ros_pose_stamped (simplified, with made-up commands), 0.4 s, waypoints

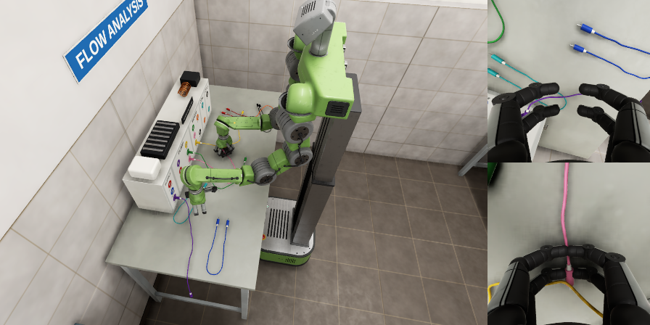R 438 -96 -2, 0 0 -100, 75 66 0, 0, tips 19 -6 131, 18 4 131, -18 11 129, -18 -10 129. L 449 363 139, 0 -1 -100, -37 93 -1, 26, tips 18 21 130, 18 -21 131, -18 -21 131, -18 21 130. Base. Camera 136 975 1284, 11 -62 -78, -98 -17 0
right_pose: {position: {x: 0.4383, y: -0.0956, z: -0.0019}, orientation: {x: 0.411, y: 0.912, z: -0.001, w: 0.003}}
right_gripper: {position: 0.0000}
right_thumb: {thumb_x: 0.0189, thumb_y: -0.0060, thumb_z: 0.1308}
right_index: {index_x: 0.0184, index_y: 0.0040, index_z: 0.1308}
right_middle: {middle_x: -0.0184, middle_y: 0.0111, middle_z: 0.1293}
right_ring: {ring_x: -0.0184, ring_y: -0.0104, ring_z: 0.1295}
left_pose: {position: {x: 0.4486, y: 0.3628, z: 0.1394}, orientation: {x: 0.191, y: -0.982, z: 0.003, w: 0.001}}
left_gripper: {position: 0.0258}
left_thumb: {thumb_x: 0.0183, thumb_y: 0.0210, thumb_z: 0.1304}
left_index: {index_x: 0.0184, index_y: -0.0208, index_z: 0.1307}
left_middle: {middle_x: -0.0184, middle_y: -0.0208, middle_z: 0.1306}
left_ring: {ring_x: -0.0184, ring_y: 0.0209, ring_z: 0.1305}
base: {forward: 0.0000, left: 0.0000, turn_left: 0.000}

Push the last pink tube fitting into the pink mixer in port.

right_pose: {position: {x: 0.4250, y: -0.0802, z: 0.0046}, orientation: {x: 0.411, y: 0.912, z: -0.001, w: 0.003}}
right_thumb: {thumb_x: 0.0188, thumb_y: 0.0222, thumb_z: 0.1039}
right_index: {index_x: 0.0184, index_y: -0.0340, index_z: 0.0877}
right_middle: {middle_x: -0.0184, middle_y: -0.0268, middle_z: 0.0928}
right_ring: {ring_x: -0.0184, ring_y: 0.0275, ring_z: 0.0929}
left_pose: {position: {x: 0.4485, y: 0.3629, z: 0.1394}, orientation: {x: 0.191, y: -0.982, z: 0.003, w: 0.001}}
left_gripper: {position: 0.0256}
left_thumb: {thumb_x: 0.0183, thumb_y: 0.0206, thumb_z: 0.1297}
left_index: {index_x: 0.0184, index_y: -0.0206, index_z: 0.1308}
left_middle: {middle_x: -0.0184, middle_y: -0.0210, middle_z: 0.1307}
left_ring: {ring_x: -0.0184, ring_y: 0.0209, ring_z: 0.1307}
base: {forward: 0.0000, left: -0.0001, turn_left: 0.000}
